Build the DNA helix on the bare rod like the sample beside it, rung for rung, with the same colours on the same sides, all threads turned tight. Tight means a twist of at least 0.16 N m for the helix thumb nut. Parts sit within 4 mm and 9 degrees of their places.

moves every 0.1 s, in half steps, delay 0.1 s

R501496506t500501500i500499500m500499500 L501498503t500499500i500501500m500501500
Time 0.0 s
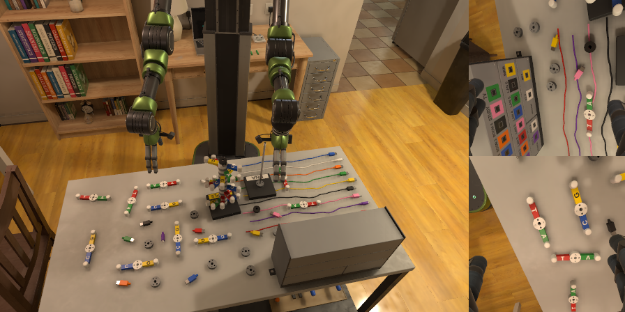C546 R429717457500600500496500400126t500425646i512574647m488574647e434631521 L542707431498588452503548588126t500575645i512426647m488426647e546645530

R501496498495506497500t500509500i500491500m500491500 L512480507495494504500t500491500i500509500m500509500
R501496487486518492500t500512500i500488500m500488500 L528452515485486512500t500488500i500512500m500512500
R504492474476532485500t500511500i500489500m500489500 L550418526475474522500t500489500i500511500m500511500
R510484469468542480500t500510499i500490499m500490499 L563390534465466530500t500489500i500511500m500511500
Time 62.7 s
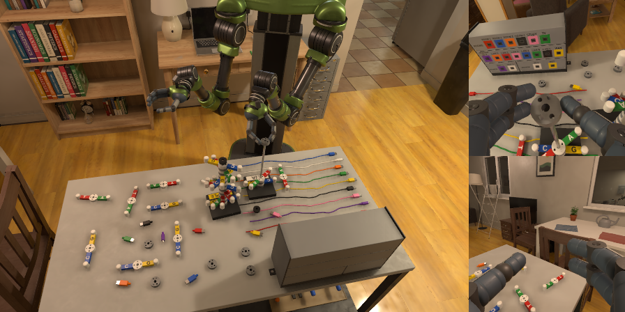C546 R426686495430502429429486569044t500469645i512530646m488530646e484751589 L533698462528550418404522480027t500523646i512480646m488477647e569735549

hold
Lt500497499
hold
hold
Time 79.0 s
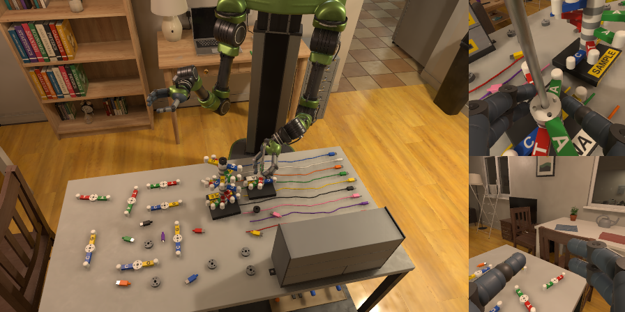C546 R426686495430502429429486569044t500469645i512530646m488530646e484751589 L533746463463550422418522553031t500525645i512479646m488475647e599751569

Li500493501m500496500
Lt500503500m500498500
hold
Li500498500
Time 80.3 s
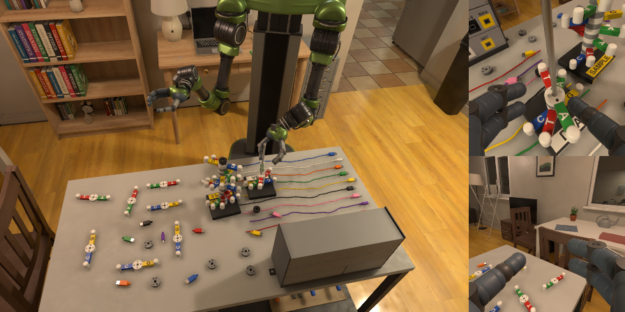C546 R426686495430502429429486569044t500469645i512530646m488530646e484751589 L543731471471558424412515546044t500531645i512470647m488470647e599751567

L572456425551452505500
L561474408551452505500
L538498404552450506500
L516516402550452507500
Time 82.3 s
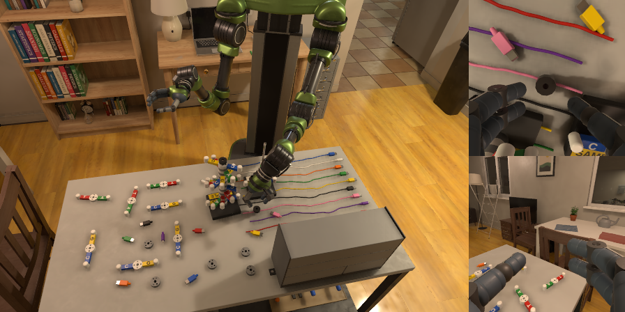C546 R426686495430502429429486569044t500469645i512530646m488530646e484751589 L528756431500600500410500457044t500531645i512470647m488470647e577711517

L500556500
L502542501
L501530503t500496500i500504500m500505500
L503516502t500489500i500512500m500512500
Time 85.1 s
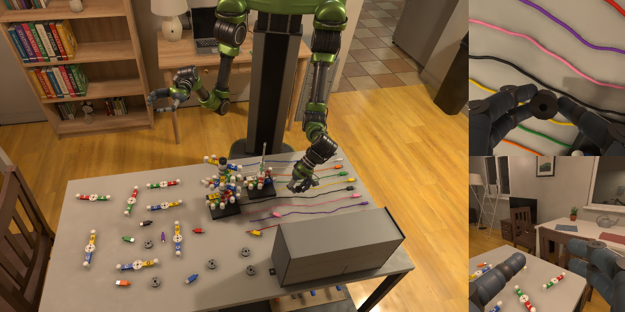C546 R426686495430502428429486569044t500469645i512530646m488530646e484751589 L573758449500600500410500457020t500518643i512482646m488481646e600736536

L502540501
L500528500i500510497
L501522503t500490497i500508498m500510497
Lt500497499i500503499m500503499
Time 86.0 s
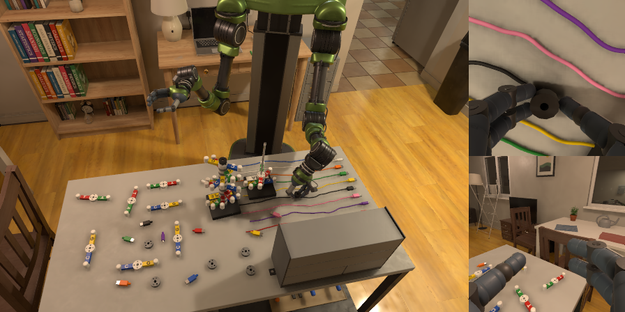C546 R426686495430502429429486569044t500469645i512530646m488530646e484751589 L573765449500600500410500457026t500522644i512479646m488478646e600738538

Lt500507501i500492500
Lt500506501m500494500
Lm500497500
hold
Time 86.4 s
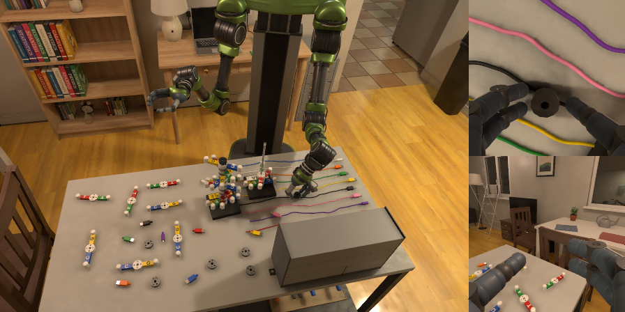C546 R426686495430502429429486569044t500469645i512530646m488530646e484751589 L573765449500600500410500457042t500530645i512471646m488471646e600738538

hold
L502474501
L502446501498500499500
L505422503491500495500
L515414507483502490500
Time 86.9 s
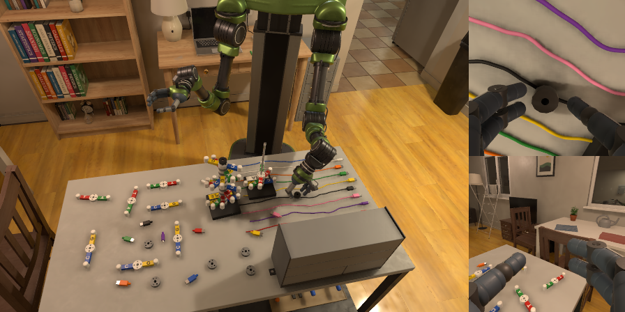C546 R426686495430502429429486569044t500469645i512530646m488530646e484751589 L573760449500600499410500457043t500531645i512471646m488470646e600737536

L540406515468502483500
L567400520456504476500
L590398525448504470500
L599400526447504468500
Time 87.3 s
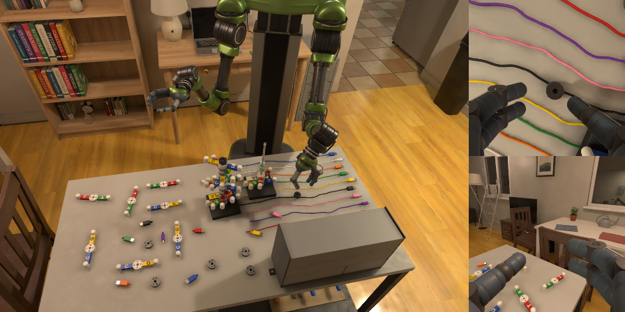C546 R426686495430502428429486569044t500469645i512530646m488530646e484751589 L581744451511597479409501459043t500531645i512470646m488470646e601740541

L604404526445502467500
L605406524444502466500
L603406523441504466500
L604404522441504466500
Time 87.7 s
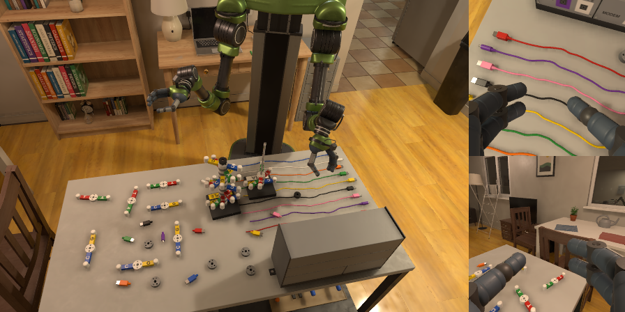C546 R426686495430502428429486569044t500469645i512530646m488530646e484751589 L599726454528581448409505459043t500531645i512470646m488470646e605745550

L602404521439504465500
L602404521440502463500
L602406521440502463500
L602404521441502466500
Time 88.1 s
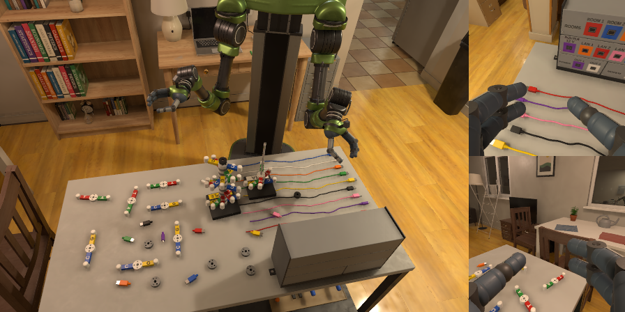C546 R426686495430502428429486569044t500469645i512530646m488530646e484751589 L617709457540550424409510459043t500531645i512470646m488470646e609749560

L602406521444504468500
L601410519448502470500
L589422519457502474500
L571438515468500480500
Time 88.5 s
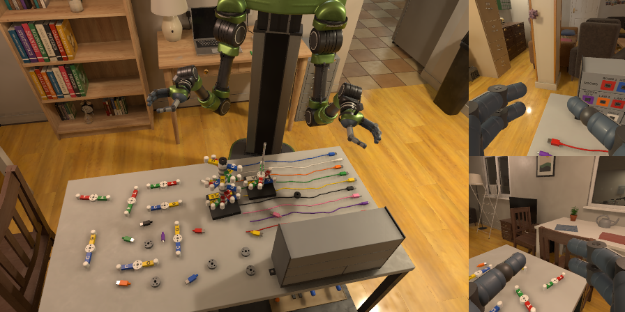C546 R426686495430502428429486569044t500469645i512530646m488530646e484751588 L635692460545515412411513457043t500531645i512470646m488470646e614751567

L543462510481500489500
L520482505
hold
hold
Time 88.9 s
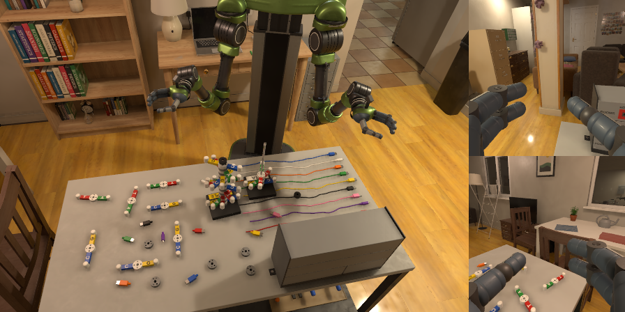C546 R426686495430502429429486569044t500469645i512530646m488530646e484751588 L642686461545502411412514456043t500531645i512470646m488470646e616751568

hold
hold
hold
L499500502
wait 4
B500496503
B501489507
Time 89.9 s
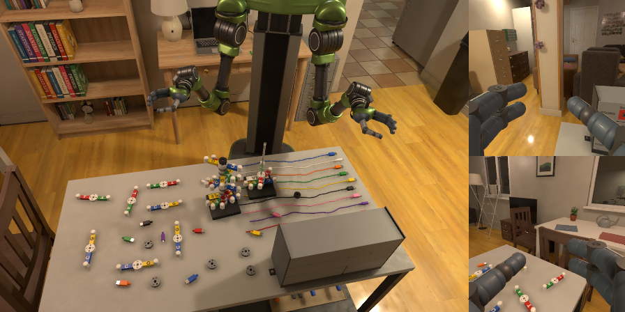C546 R427686495430502428429486569044t500469645i512530646m488530646e484751588 L642686462545502411412514455043t500531645i512470646m488470646e615751568

B501481513
B502473519
B503466524
B504459529
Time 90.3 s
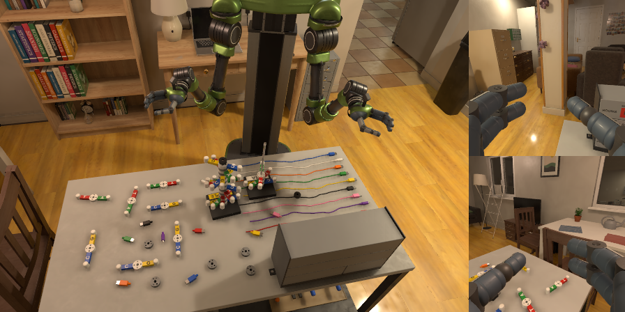C546 R423686489434502425425486565044t500469645i512530646m488530646e475751585 L640686467550502413414514451043t500531645i512470646m488470646e607751572

B504452533
B505446538
B506441541
B507437545
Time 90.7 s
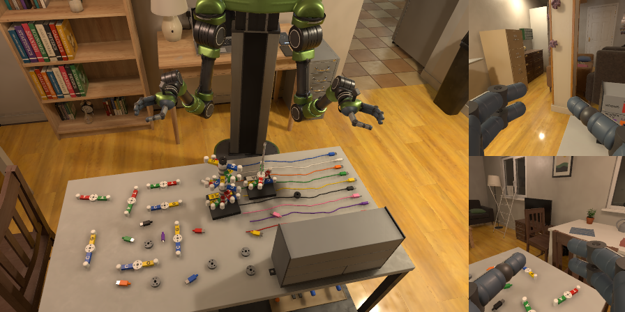C546 R416686477442502418419486557044t500469645i512530646m488530646e457751578 L634686478559502419420514442043t500531645i512470646m488470646e590751578

B507432547
B507429550
B508427551
B508426552
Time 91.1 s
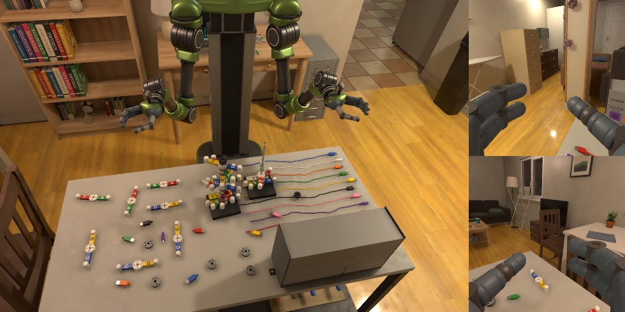C546 R408686459454502411412486545044t500469645i512530646m488530646e435751565 L624686491570502428429514431043t500531645i512470646m488470646e567751584

B508425552
B508426553
B509427552
B508429550
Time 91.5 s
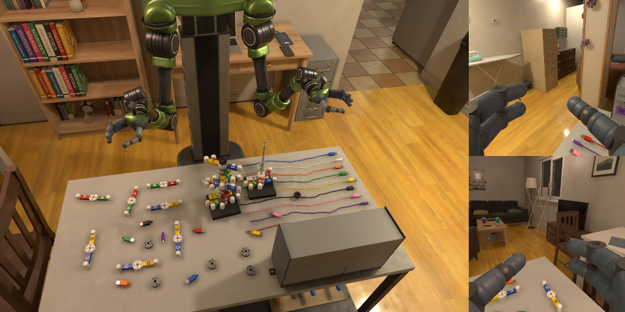C546 R403686439468502405406486531044t500469645i512530646m488530646e414751548 L611686503580502439440514421043t500531645i512470646m488470646e541751587

B507431548
B506435546
B506439543
B506445539
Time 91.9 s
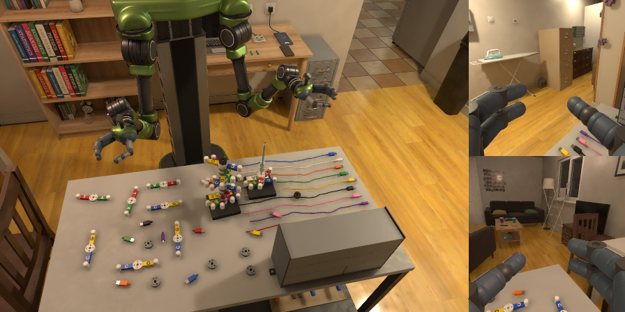C546 R400686420481502402403486518044t500469645i512530646m488530646e397751530 L598686512587502451451514414043t500531645i512470646m488470646e518751586

B505451535
B504457530
B503463525
B502471520
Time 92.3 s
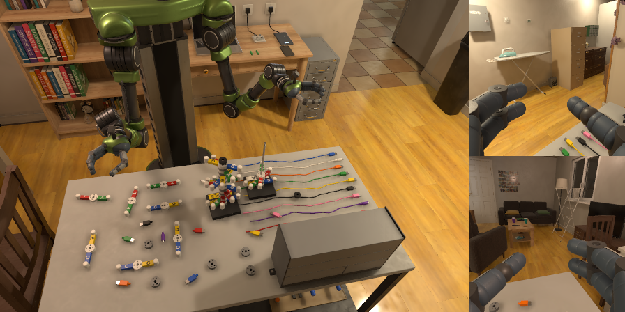C546 R400686408490502401401486510044t500469645i512530646m488530646e387751517 L590686516591502459459514410043t500531645i512470646m488470646e502751583

B501479515
B501487510
hold
hold
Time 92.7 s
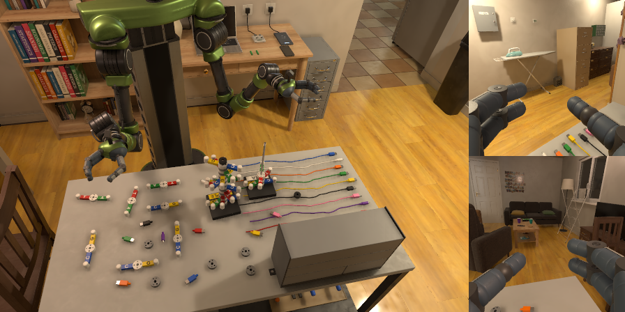C546 R401686404493502400401486506044t500469645i512530646m488530646e384751512 L586686518592502462462514409043t500531645i512470646m488470646e497751582

hold
hold
hold
hold
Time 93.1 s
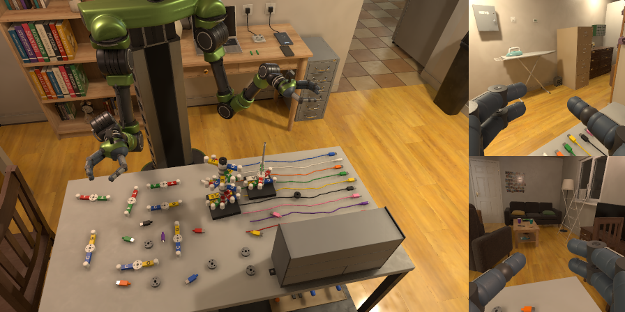C546 R401686404493502400401486506044t500469645i512530646m488530646e384751513 L587686518592502462462514409043t500531645i512470646m488470646e498751582

hold
hold
R526514495502494501500
R555530487505488503500
R592552477510482506500
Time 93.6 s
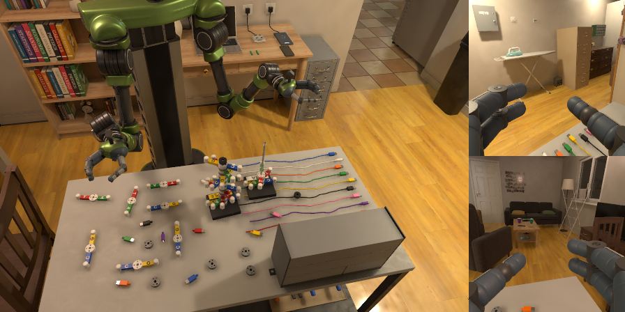C546 R403687403495503400401486505044t500469645i512530646m488530646e385751513 L587686518592502462462514409043t500531645i512470646m488470646e497751582

R612562470514476508500
R625570464515470509500
R627570461515468509500
R626570460516466512500
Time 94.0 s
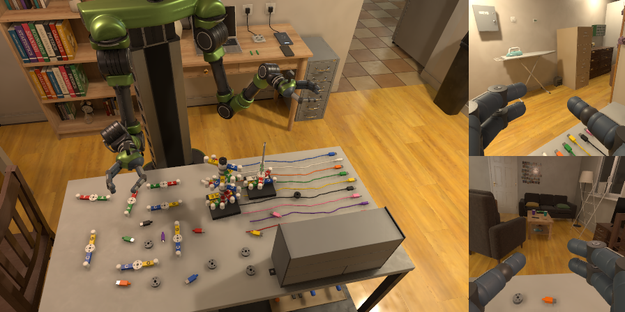C546 R423698398509511401402481489044t500469645i512530646m488530646e389750510 L587686518592502462462514409043t500531645i512470646m488470646e497751582

R626568460516466512500
R627568458517464510500
R628566456517464510500
R628566459519466511500
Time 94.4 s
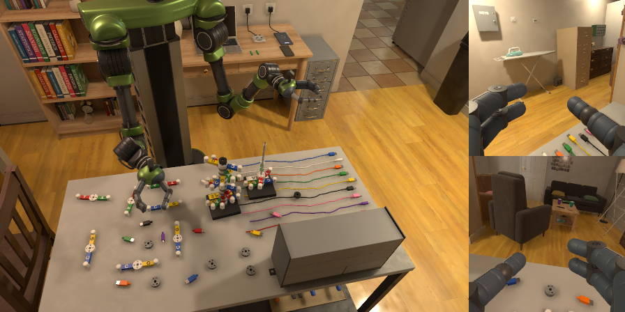C546 R446711390527521406408477468044t500469645i512530646m488530646e394747501 L587686518592502462462514409043t500531645i512470646m488470646e497751582

R628564459517466510500
R631564466517468510500
R631566470515468509500
R633566478515470509500
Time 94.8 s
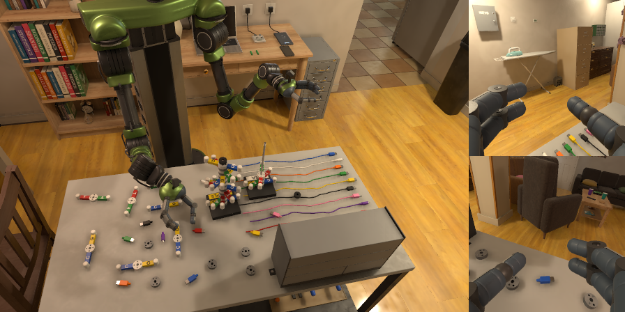C546 R469723383543533416418475448044t500469645i512530646m488530646e402740490 L587686518592502462462514409043t500531645i512470646m488470646e497751582

R633566485515472509500
R633566497514474508500
R631568508512476507500
R628572520510478506500
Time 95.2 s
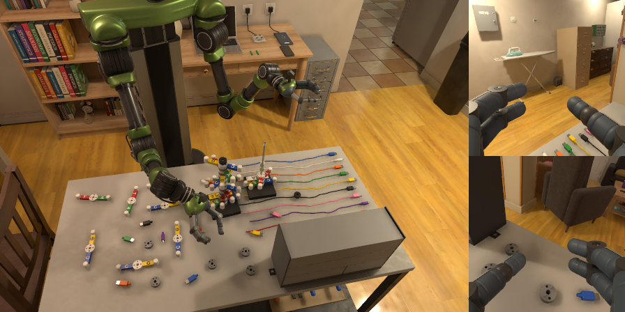C546 R493735381554542427429476433044t500469645i512530646m488530646e413731482 L587686518592502462462514409043t500531645i512470646m488470646e497751582

R623574529510480506500
R601574534509482505500
R574566532509486505500
R539544521
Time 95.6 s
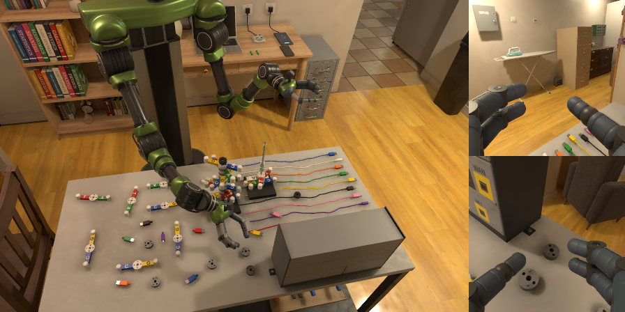C546 R514749386561548437439478424044t500469645i512530646m488530646e422724479 L587686518592502462462514409043t500531645i512470646m488470646e497751582

R515520509
R501504503500498500500
R499498502
hold
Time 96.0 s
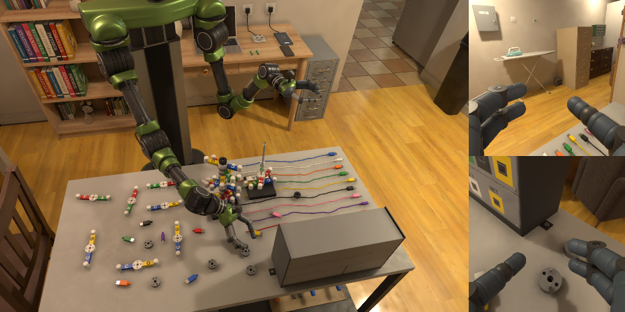C546 R518753388562550439441478422044t500469645i512530646m488530646e423723479 L587686518592502462462514409043t500531645i512470646m488470646e497751582

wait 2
R491522492
R485546486500502500500
R485562486
R491558492
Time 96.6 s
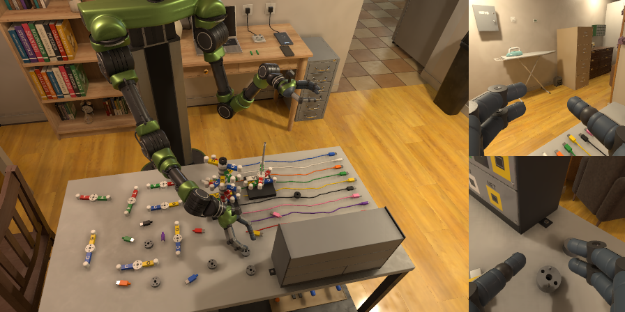C546 R517758386562550439441478422044t500469645i512530646m488530646e423722478 L587686518592502462462514409043t500531645i512470646m488470646e497751582

R495544497
R496530500t500504500i500497500m500497500
R496516502i500496500m500496500
Rt500504500i500496500m500496500
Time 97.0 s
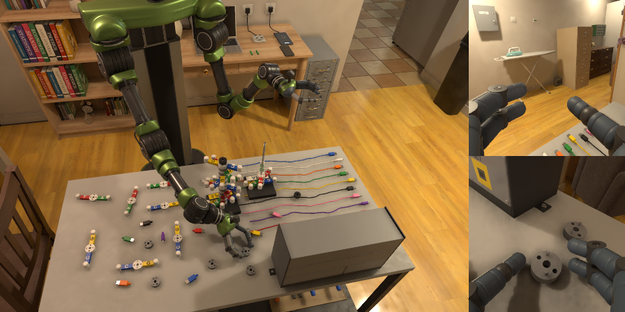C546 R516766385561550439441478422042t500470645i512529646m488529646e423720477 L587686518592502462462514409043t500531645i512470646m488470646e497751582

Rt500504500i500496500m500496500
Rt500504500i500496500m500496500
Rt500504500i500496500m500496500
Rt500500501i500500501m500500501
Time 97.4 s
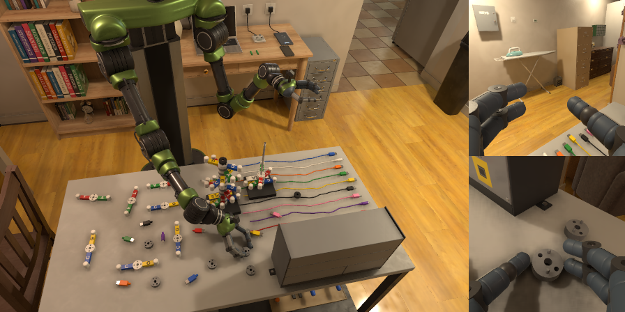C546 R516766385562550439441478422033t500475645i512524646m488524646e423721477 L587686519592502462462514409043t500531645i512470646m488470646e497751582

R497502501t500509498i500494499m500494499
Rt500521492i500484495m500484495
Rt500529486i500477491m500476491
R497498501t500521490i500485494m500478492
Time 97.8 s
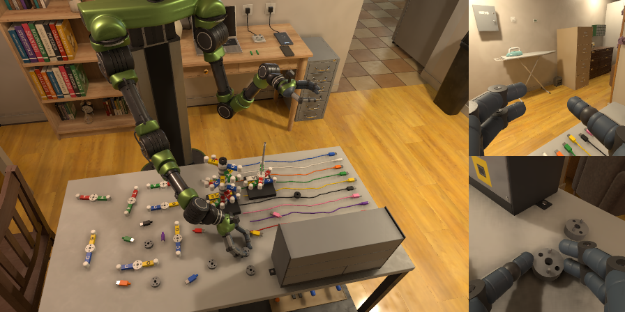C546 R516766385561550439441478422021t500481644i512514644m488525647e423720476 L587686518592502462462514409043t500531645i512470646m488470646e497751582

R499486502t500514495i500495499m500480494
R497470501t500509498i500497500m500482495
R495444497500502500500t500503501i500503502m500486497
R491420492500504500500t500498502i500510504m500491498
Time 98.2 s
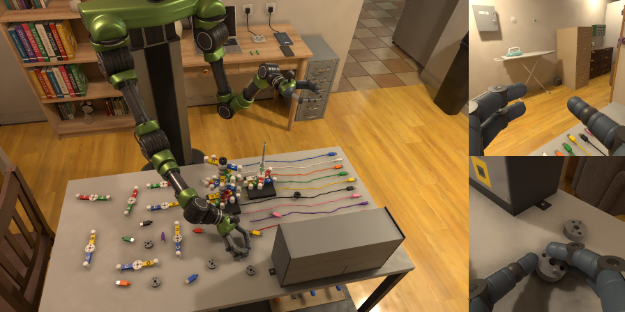C546 R516764385561550439441478423017t500483643i512508642m488526647e423721477 L587686518592502462462514409043t500531645i512470646m488470646e497751582

R481394481500508500500t500498501i500511503m500492498
R472376473500510500500t500499500m500494498
R467362470500512500500
R467356473500512500500m500495499
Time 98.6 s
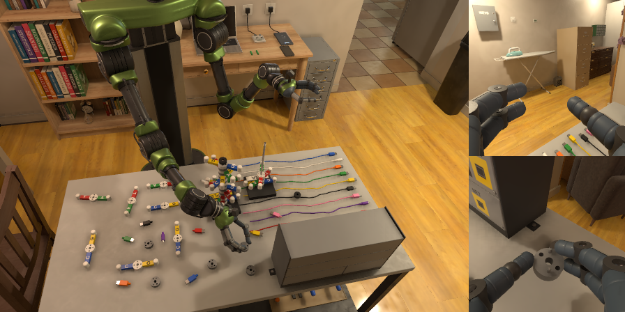C546 R513746382558550436437478425027t500477645i512518646m488524647e422721476 L587686518592502462462514409043t500531645i512470646m488470646e497751582

R471352482498512499500
R474350493498510499500t500504499m500495499
R481352512500510500500i500499500
R488354530500510500500
